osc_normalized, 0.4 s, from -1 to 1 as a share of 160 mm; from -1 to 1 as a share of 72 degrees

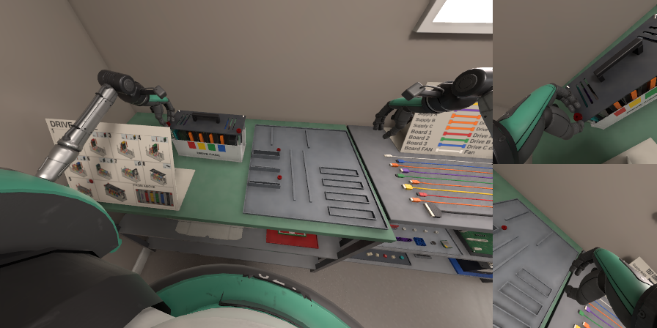R 609 -275 236, 0 -1 -100, 96 27 -1, 28, tips 15 25 124, 24 68 125, 7 68 125, -10 40 66, -21 39 60. L 518 475 186, -1 2 -100, -99 -11 0, 25, tips 15 -27 124, 24 -67 125, 6 -66 125, -10 -40 65, -22 -40 59. Base. Head 17 49. Camera 86 22 572, 61 19 -77, 28 -96 -1

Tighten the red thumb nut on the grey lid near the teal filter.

[0.000, 0.000, 0.000, 0.000, 0.000, 0.000, 0.42, 0.000, 0.000, 0.000, 0.000, 0.000, 0.000, 0.000, 0.000, 0.000, 0.000, 0.000, 0.000, 0.000, 0.000, 0.000, -0.002, 0.013, -0.004, 0.003, -0.010, 0.708, 0.70, 0.000, -0.034, 0.000, 0.000, 0.023, 0.000, 0.000, 0.032, 0.000, 0.000, 0.000, 0.007, 0.005, 0.001, 0.007, 0.000, 0.000, 0.000, 0.000, 0.000]
